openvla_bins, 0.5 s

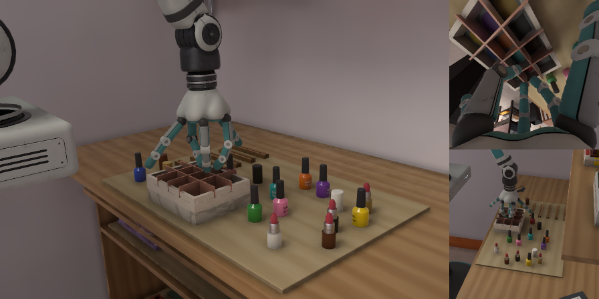R -36 24 927, 6 97 25, 60 17 -78, 24, tips 0 -21 149, 111 -36 131, 12 16 149, -12 16 149, -111 -36 131. Base. Camera 1270, -5 -95 -30

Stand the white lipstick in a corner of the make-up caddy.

128 128 128 128 128 128 255 128 85 123 113 133 137 153 162 123 103 161 123 143 133 136 128 128 128
